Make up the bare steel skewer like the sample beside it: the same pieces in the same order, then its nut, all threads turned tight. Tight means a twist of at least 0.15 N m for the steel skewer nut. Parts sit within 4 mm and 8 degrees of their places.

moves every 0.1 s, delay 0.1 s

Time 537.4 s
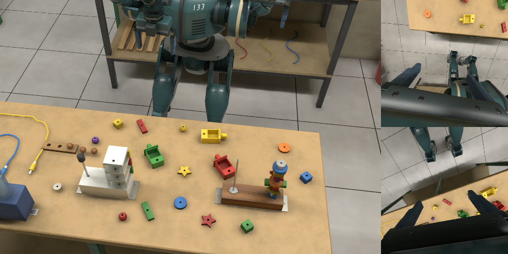C548 R472714536500600500596499472110e407671570 L561683531499600500404499528110e605655585

hold
B501502504
B505506513
B510512526
B516518540
B520523552
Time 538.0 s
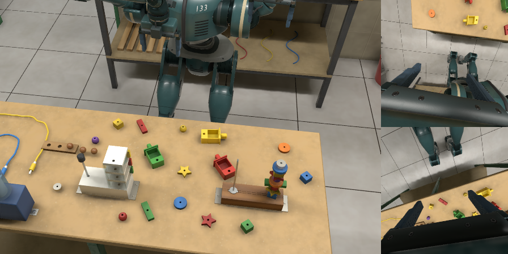C548 R480714529501600499598499479110e413671559 L569683531499600500402499521110e610655587

B523528562
B525532570
B527535576
B528536580
B528536580
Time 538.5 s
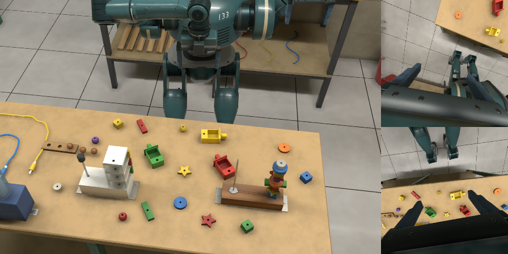C548 R517714510501600500600499504110e444671522 L602683533499600500400499496110e628655599

B528536578
B526534573
B524530566
B521526558
B518521547
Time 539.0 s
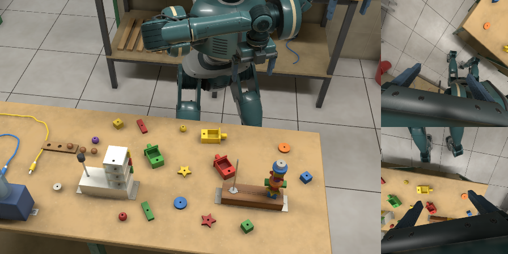C548 R557714500500600500596500529110e484671493 L634683545499600499404499471110e642655614

B513516535
B508509522
hold
hold
hold
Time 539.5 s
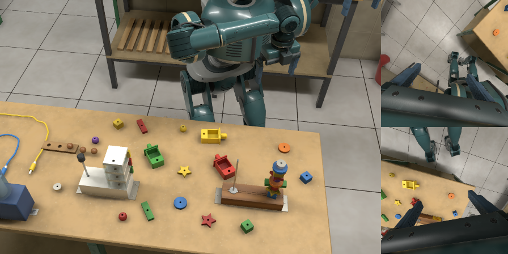C548 R568714499501600500593500536110e496671487 L642683549499600499407499464110e645655619

hold
hold
hold
R500501499500501500460
R503505495502508501460
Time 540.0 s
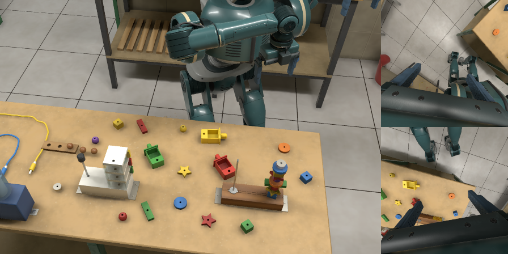C548 R568714499501600500593499535106e496671487 L642683549499600499407499464110e645655619

R506510489504517502460
R508514484506526502460
R510517481507531501460
R511518479507533500467e503508495
R512518479507533499500e502507496
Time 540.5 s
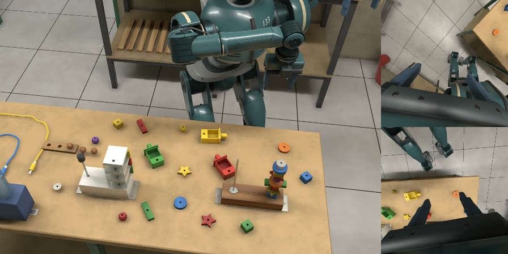C548 R573721491501599511600500491061e498674485 L642683549499600499407499464110e645655619

R512518479507533498500
R512518479507533497500
R513518478507533496500
R513518478506533495500
R513518478505533495500e494507496
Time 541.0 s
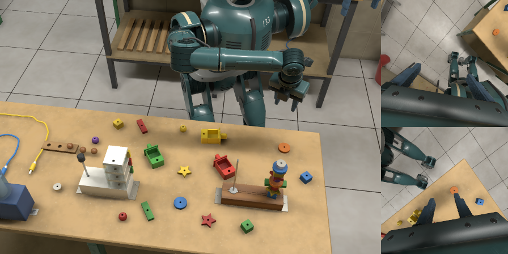C548 R579730480515597519577500437046e498680482 L642683549499600499407499464110e645655619

R514517477505533494500e494506497
R514517476504533493500e493506497
R513518476503533493500e493505498
R513518476502533492500
R513517475502533492500
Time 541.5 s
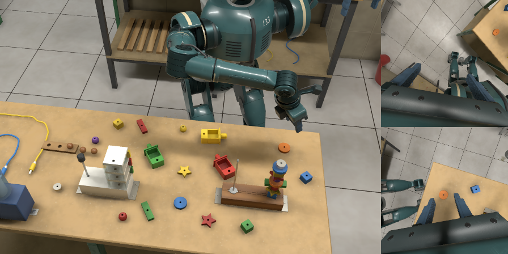C548 R586739468537593510528500404046e495683481 L642683549499600499407499464110e645655619

R513517474501533492500
R512518475500533492500
R512518475498533492500
R511518475497533492500
R510519475497533493500
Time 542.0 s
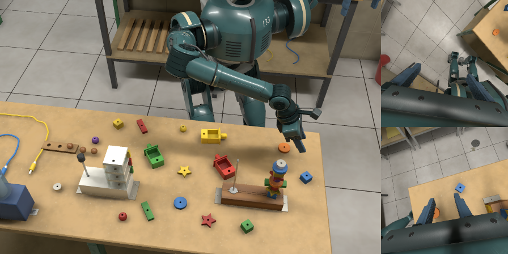C548 R592748455548587487475500403046e496682481 L642683549499600499407499464110e645655619

R509519475496533493500e525492506
R508520476495533493500e525502502
R507522479495532493500e523513497
R505520483495529494500e520522493
R503517488496524496500e514525492
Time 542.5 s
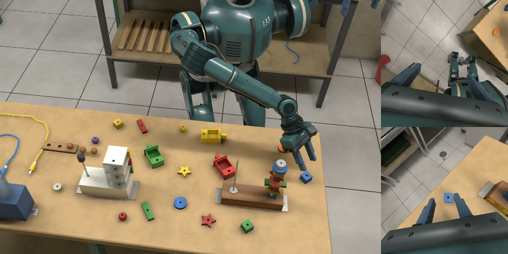C548 R597760443540579453424500435046e509683482 L642683549499600499407499464110e645655619

R501510492497515497500e509517495
Re504508498
hold
R500500501500500500500
hold
hold
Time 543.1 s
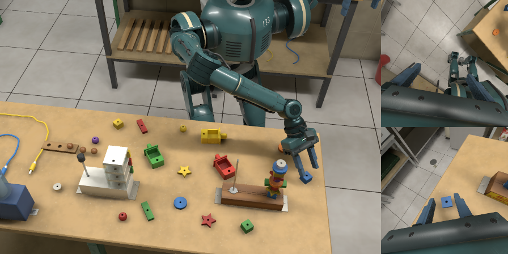C548 R597762441535576446416500446046e512688481 L642683549499600499407499464110e645655619

R500505500
R500510499500501501500
R500516498
R500517498
R500516498
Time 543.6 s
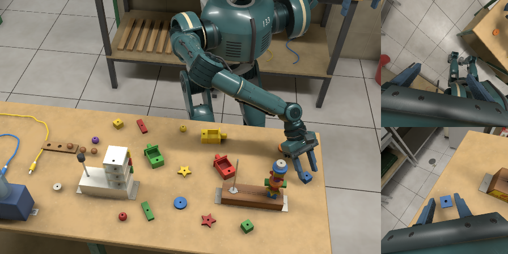C548 R597768440534577445415499447046e513691480 L642683549499600499407499464110e645655619

R501513498500500500477
R501509499
R501505500
hold
hold
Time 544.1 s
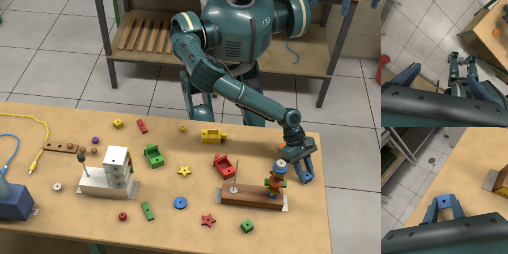C548 R597772440534577445415499447028e514694479 L642683549499600499407499464110e645655619

hold
R500500500500500500494
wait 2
R499493500
R497484500500502500500
R489472500500506500500
R480466501500510500500e486474506
R471461500500512500500e480470507
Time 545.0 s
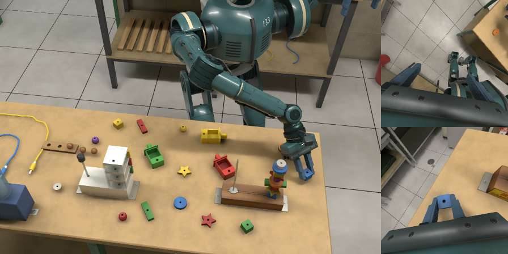C548 R594764440531577444412500452028e511687481 L642683549499600499407499464110e645655619

R464462501500513500500e475471508
R460463502500514500500
R458466502500514500500
R458467502500514500500
R457467502500514501500
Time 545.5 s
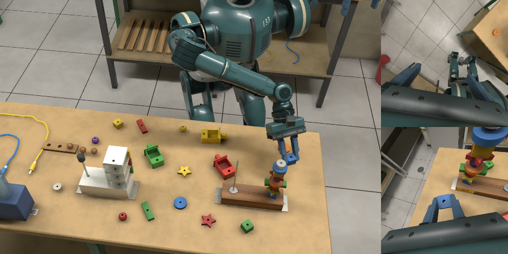C548 R575745441517576438404500473028e496674485 L642683549499600499407499464110e645655619

R456467503500514501500e470480514
R456467503501514500500e470482516
R456467502500514500500e470484516
R456468501500514501500e471488516
R458470500500513501500e473491515
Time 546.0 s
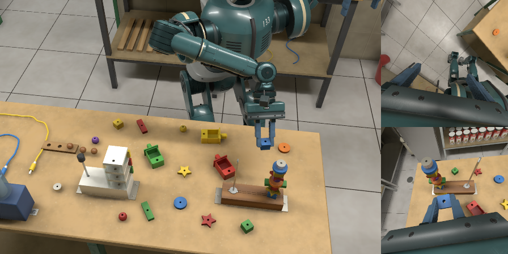C548 R552728443502576435400500498028e480666493 L642683549499600499407499464110e645655619

R462473498500512500500e476493513
R472480496500509500500
R481487494500506500500
R491494496500503501500
hold
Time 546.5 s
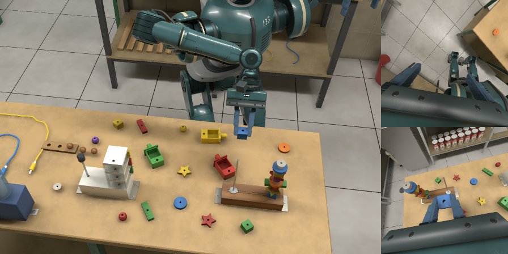C548 R537717441491577436401500514028e472664497 L642683549499600499407499464110e645655619

hold
hold
R500502495
R499503489
R497504483
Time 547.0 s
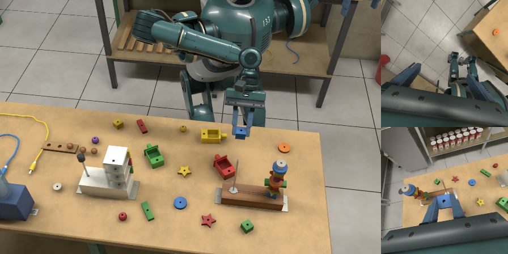C548 R537717440491577436401500514028e472665496 L642683549499600499407499464110e645655619

R497505480
R497505482
R498503487
R499502493e499506496
hold
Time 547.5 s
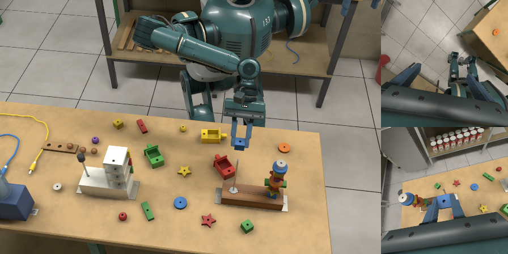C548 R536719432491577437401500514028e473667494 L642683549499600499407499464110e645655619

hold
hold
hold
hold
R499500492502500499500
R498500484504500499500
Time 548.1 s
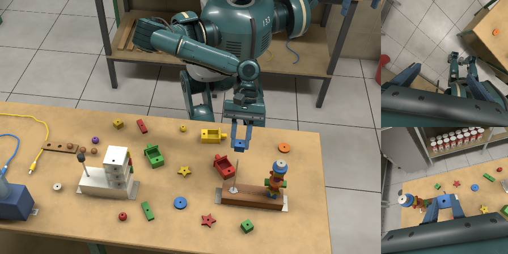C548 R536719431491577437401500514028e472668493 L642683549499600499407499464110e645655619

R497501481505500499500
R497501483505500499500
R498501488504500500500
R499502493
R500503497501500500500
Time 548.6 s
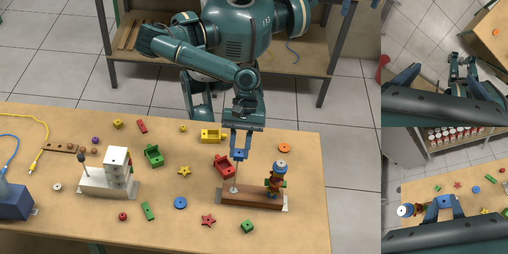C548 R534720423492582443401500514028e474671491 L642683549499600499407499464110e645655619

R499504499
R499506499
R499508499
R500509498
R500509499499500500500
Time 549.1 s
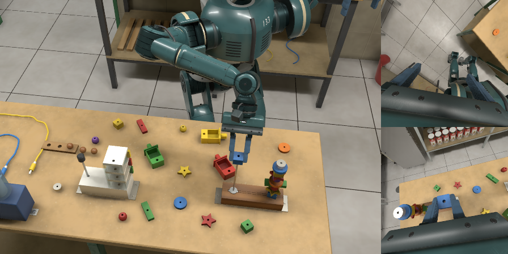C548 R534723423492582443401500514028e474672490 L642683549499600499407499464110e645655619

R500512500495500501500
R500516502492500501500e494510496
R501525503493499501500
R500534501
R500542500e500520489
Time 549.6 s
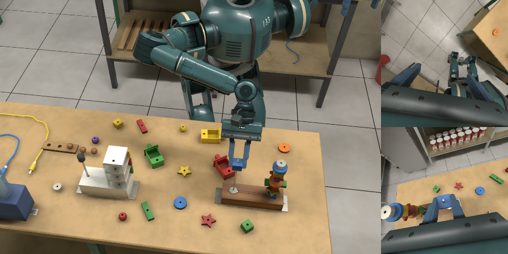C548 R534734423491577436401500514028e473677487 L642683549499600499407499464110e645655619

R500546500e499526487
R500548501e501527487
R500546500e503521490
R500537500e505517492
R500527500e502516494
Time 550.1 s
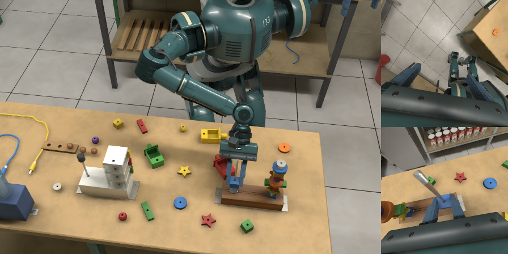C548 R534757423491577436401500514028e474689482 L642683549499600499407499464110e645655619

R500515501e499514496
R500507500500500500517e496510498
Re498505499
R500500500
hold
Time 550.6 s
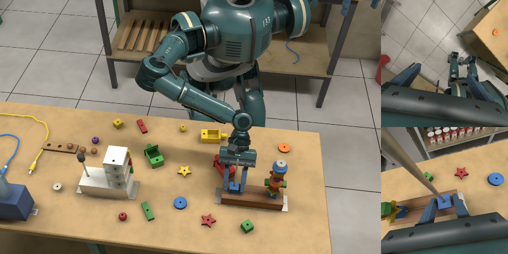C548 R534761423491577436401500514045e473693480 L642683549499600499407499464110e645655619

hold
hold
R501493511500500500521
R502487523500501500500
R496482535500506500500
R486482542500511500500
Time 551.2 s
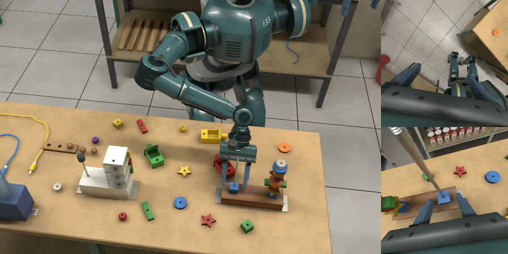C548 R535758428491577436401500514060e472692481 L642683549499600499407499464110e645655619

R469489540500514500500e481491510
R455498534500516500500e471496513
R445507526500517500500e465504515
R444513520501517500500
R447520515501516500500e465521514
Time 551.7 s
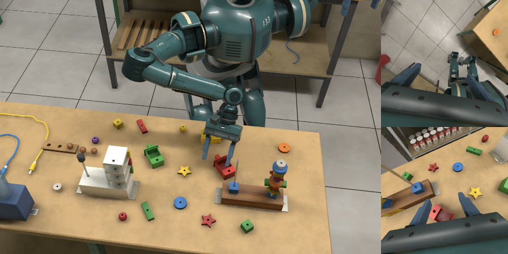C548 R515756447475576441408500540066e457691488 L642683549499600499407499464110e645655619

R454525512500515500500e471527511
R468525506500512501500
R482521501500509501500
R493512499
R498505500
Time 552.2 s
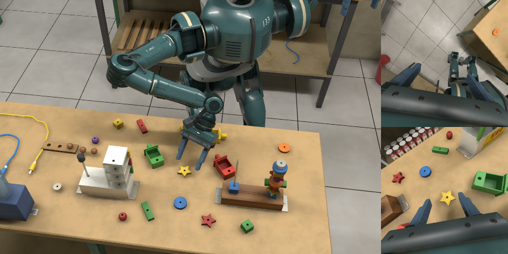C548 R498767451462577448419500558066e449700491 L642683549499600499407499464110e645655619

hold
hold
R500504499
R498508499e497508500
R497511499e497510500
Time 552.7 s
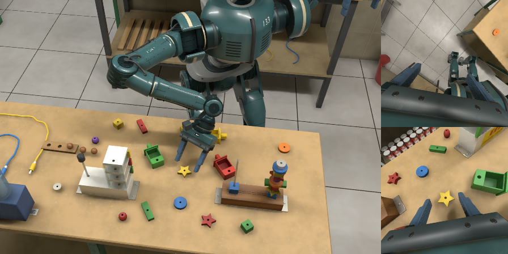C548 R498768451462577448419500559066e449701491 L642683549499600499407499464110e645655619

R497511498500500500475e497511500
R499507498
R499504499
hold
hold
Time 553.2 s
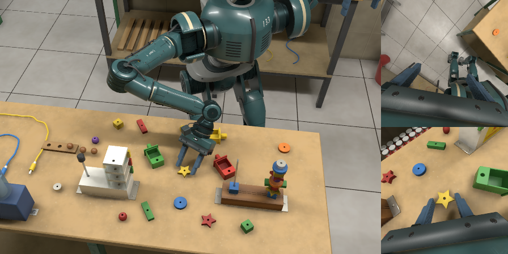C548 R497772450462576448419500559047e449704490 L642683549499600499407499464110e645655619

hold
R500501500500500500493
R500501500500500500504
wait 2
R501492500501499500500
R503481499501497500500
R511467495500494499500
R520458492500491500500
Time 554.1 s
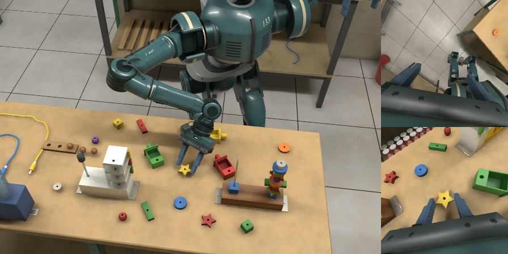C548 R498767450464577447417499556047e448702492 L642683549499600499407499464110e645655619

R529453490500489500500e511478497
R534454488500488500500e516476495
R538455487500487500500e519476494
R539456486500487500500
R540457486500488500500
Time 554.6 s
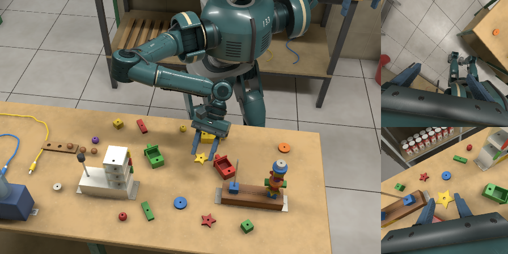C548 R512746445474577442408499540047e454692490 L642683549499600499407499464110e645655619

R539458485500488500500
R538460484499488500500
R535462484499489499500
R527472485500491499500
R517482487500494500500
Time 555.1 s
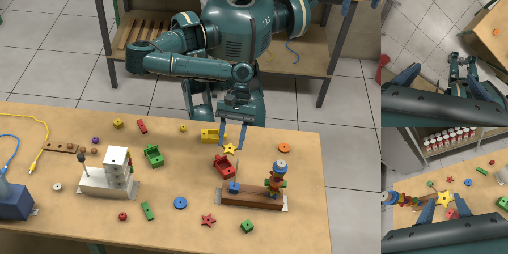C548 R532724437487577437402500520047e466683487 L642683549499600499407499464110e645655619

R507492492e506494500
hold
hold
hold
hold
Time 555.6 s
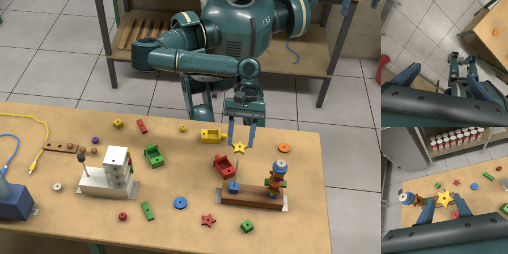C548 R536719433491577437401500514047e469681486 L642683549499600499407499464110e645655619

hold
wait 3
R498500492502500499500
R497500485504500499500
R496501482505500499500
R498501484505499499500
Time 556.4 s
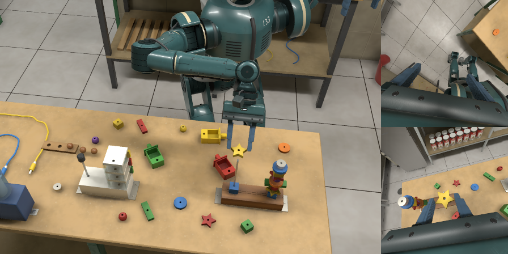C548 R535719428491580440401500514047e470682486 L642683549499600499407499464110e645655619

R498501488
R499501493502500500500
R499503497
R500504499
R500506500
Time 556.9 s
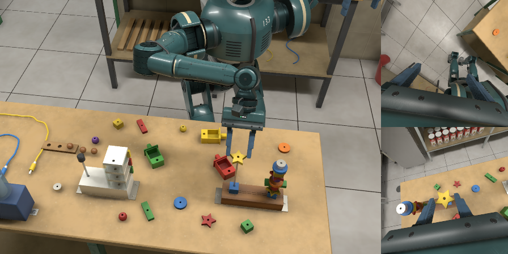C548 R534721425492582443401500514047e471683485 L642683549499600499407499464110e645655619

R500507499
R500509499
R499510498499499500500
R499512500495495500500
R500516502492491501500
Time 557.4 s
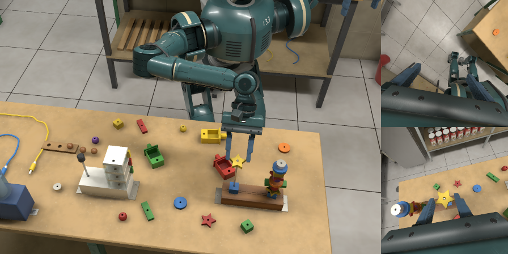C548 R534725424493580441401500511047e469685485 L642683549499600499407499464110e645655619

R500522503494490501500
R500529501497491500500
R500535500499490500500e488514501
R500539500500490500500
R500539500501490500500
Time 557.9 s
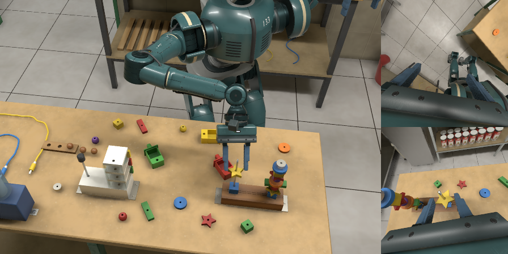C548 R534739425503576436400500495047e463691485 L642683549499600499407499464110e645655619

R499538500501490500500
R499530500500492500500
R500521501500494500500
R501511500
R500505500500499500514
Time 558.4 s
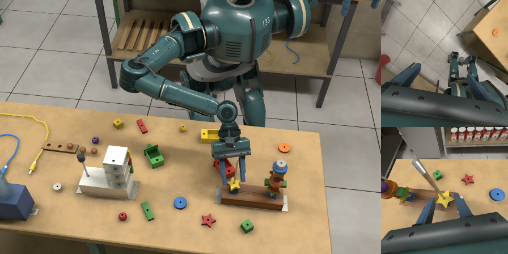C548 R534754425512577437402499481047e459699485 L642683549499600499407499464110e645655619

hold
hold
R500500500
hold
hold
R498495509
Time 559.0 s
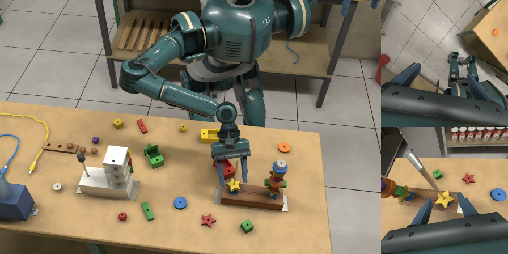C548 R534755425512577437402500481061e459699485 L642683549499600499407499464110e645655619

R494488518500502500483e490492507
R481482521500511500500
R467483516500521500500
R456490499500527500500
R451498482500529500500
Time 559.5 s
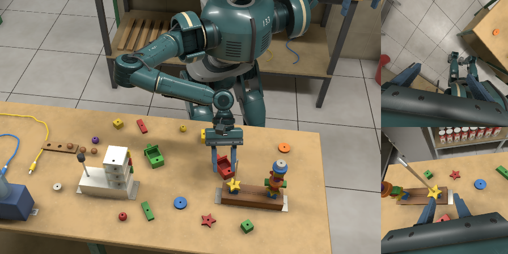C548 R522748432496577436400500506044e454697489 L642683549499600499407499464110e645655619

R450504473500530500500e499502500
R451506471500530500500e503500498
R450505472499530501500
R449506475500529501500
R448507478500529500500
